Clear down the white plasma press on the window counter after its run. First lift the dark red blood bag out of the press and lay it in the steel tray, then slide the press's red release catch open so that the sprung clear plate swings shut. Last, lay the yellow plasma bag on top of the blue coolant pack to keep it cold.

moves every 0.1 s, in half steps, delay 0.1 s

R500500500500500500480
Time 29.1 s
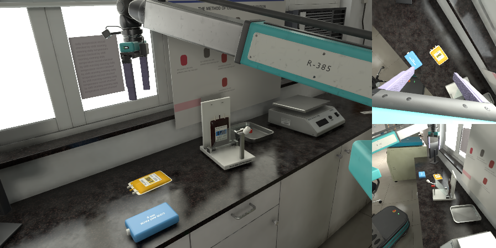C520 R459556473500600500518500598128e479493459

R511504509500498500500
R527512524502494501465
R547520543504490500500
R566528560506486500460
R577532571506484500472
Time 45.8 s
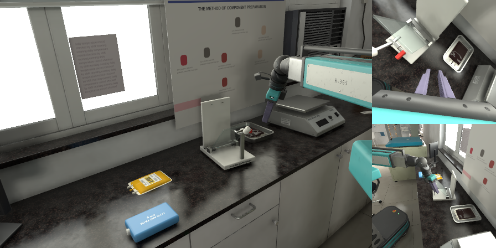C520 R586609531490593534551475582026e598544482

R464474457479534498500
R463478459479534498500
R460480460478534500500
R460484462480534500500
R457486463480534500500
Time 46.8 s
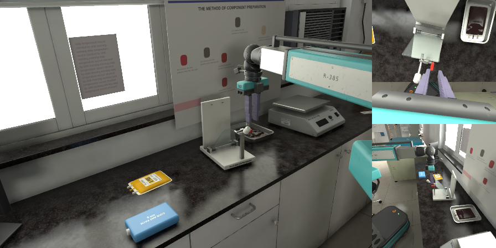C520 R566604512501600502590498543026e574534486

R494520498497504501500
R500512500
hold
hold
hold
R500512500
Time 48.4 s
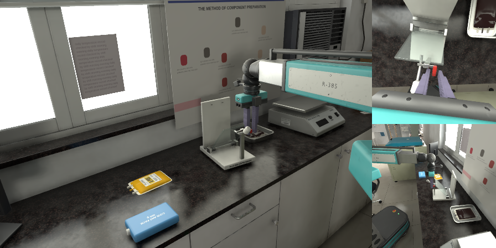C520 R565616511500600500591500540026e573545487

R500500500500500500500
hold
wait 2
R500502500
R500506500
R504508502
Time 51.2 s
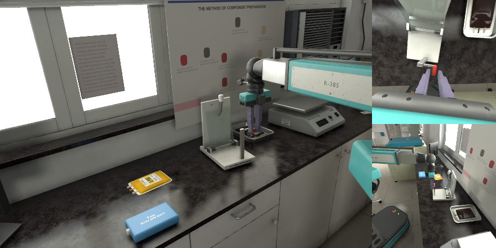C520 R569614513500600500591500541026e577544489

R433444485499522497515
R406466480499530497500
R393488477499534497529
R389504475498536499500
R389514475498536499538
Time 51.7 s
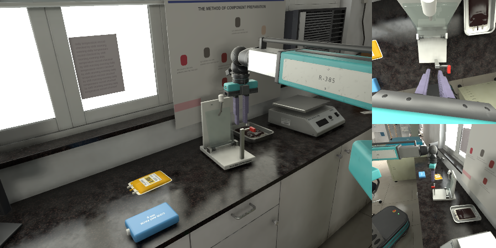C520 R551604509502600500598498521031e560535487

R389522475499536502500
R389526475499536502514
R392530474499538502500
R392534474499538502514
R393538475499536502500
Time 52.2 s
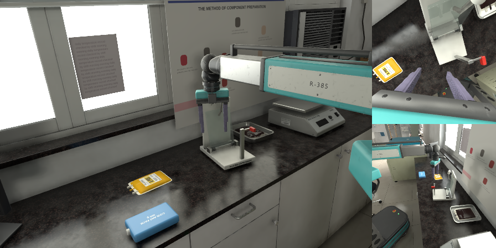C520 R522609503502600498599498488083e535540483

R394540473499536502514
R394540473499536502500
R394540473501536503515
R397542472502538501500
R397542472502538501500
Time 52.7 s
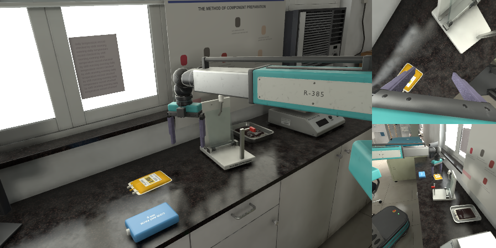C520 R494620496501600498590498456126e510549479

R398544470501536503500
R399546471501536503500
R401548472502536501500
R406552472502536501500
R425556477502528501500
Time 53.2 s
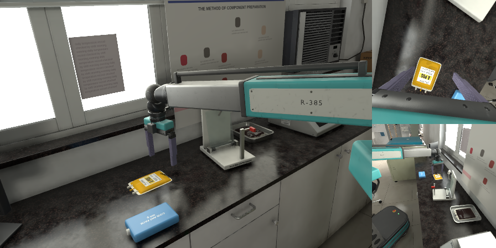C520 R467632489500600499570499428126e486559473

R448554485502518501500
R475542492500510500500
R491526496
hold
R500504500
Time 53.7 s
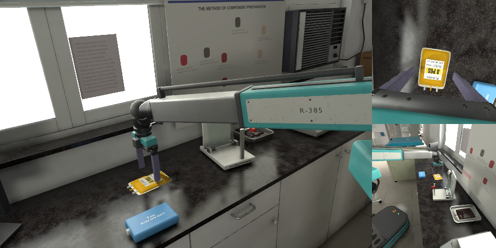C520 R455644485501600500558500418126e474570470

hold
hold
hold
R500518500
R500536500
R500546500
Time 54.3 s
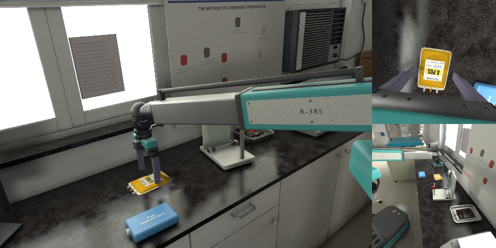C520 R455647485500600500558500418126e474571470

R499544502
R500536500
R500522500
R500510500
hold
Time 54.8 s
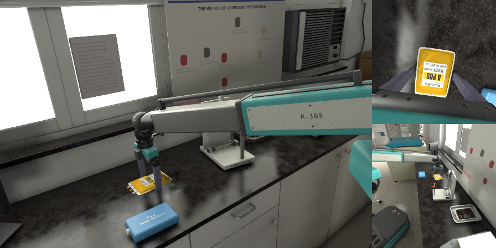C520 R455656485500600500558500418126e474580470

hold
R500500500500500500460
R500500500500500500460
R500500500500500500460
hold
R500500500500500500460
R500502500500500500490
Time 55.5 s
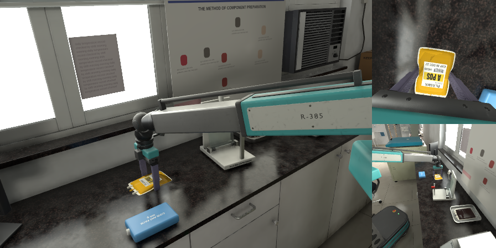C520 R455656485500600500558500419088e474580470

R500502500500500500490
R500500500500500500490
R500502500500500500490
R500502500500500500490
R500500500500500500490
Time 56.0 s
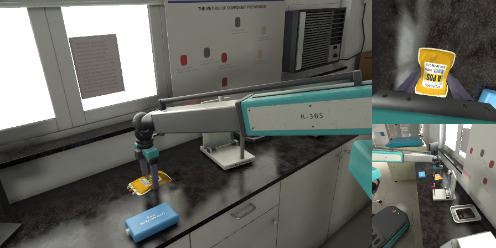C520 R455656485500600500558500419080e474580470

R500502500500500500490
R500502500500500500490
R500502500500500500490
R500500500500500500490
R500500500500500500490
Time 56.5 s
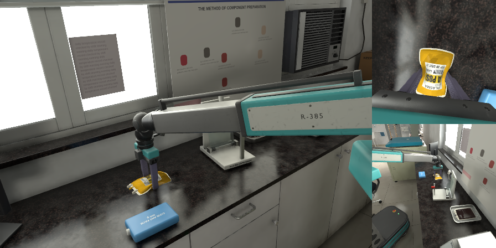C520 R455656485500600500558500418062e474580470

R500500500500500500492
hold
R500502500500500500490
hold
R500502500500500500497
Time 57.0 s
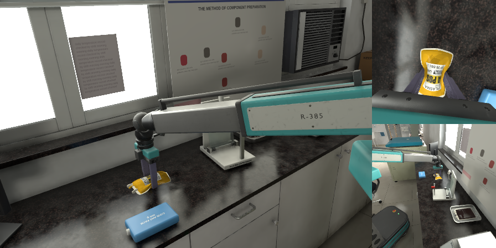C520 R455656485500600500558500418049e475580470

hold
hold
R499500502500500500490
R499500502500500500490
R498502499500500500507
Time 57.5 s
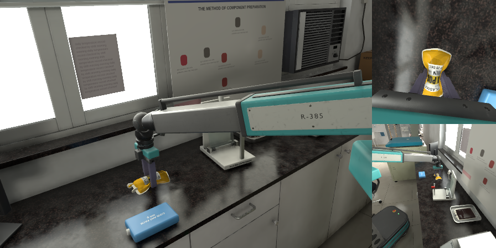C520 R455656485500600500558500418041e474580470

hold
hold
R500500500
hold
hold
R500480500
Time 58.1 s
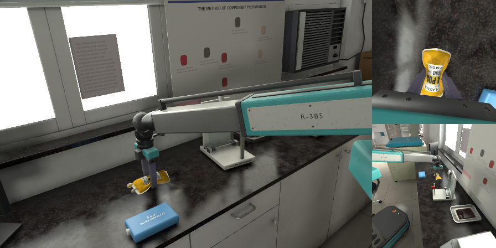C520 R455656485500600500558500418049e474580470

R500458496
R504440476
R507434451
R512450420501502498500
R516468400
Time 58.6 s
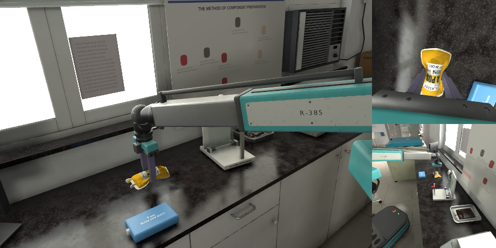C520 R456645480500600500558500419049e476571465

R516478388499504497500
R516478390
R516476390
R518476390500502500500
R518480390500504500500
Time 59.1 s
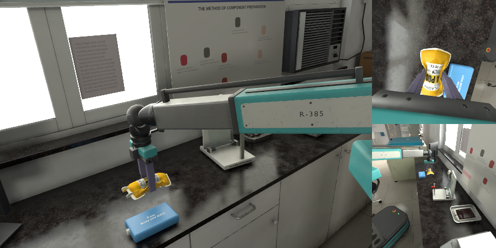C520 R460639452501600500556500417049e480565439

R518486395499504502500
R516490414
R514492436497502501500
R505496461
R502498479
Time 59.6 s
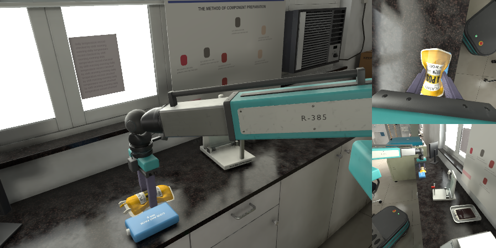C520 R464635427500600501554501416049e486562417

hold
hold
hold
hold
hold
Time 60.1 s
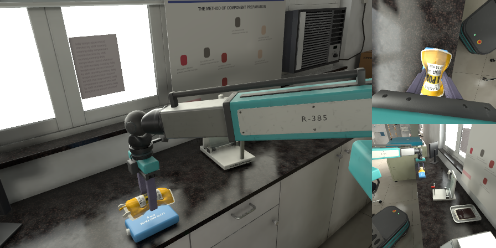C520 R464635425500600500554500416049e487562415

hold
hold
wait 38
R500518500
R500538500
R500548500
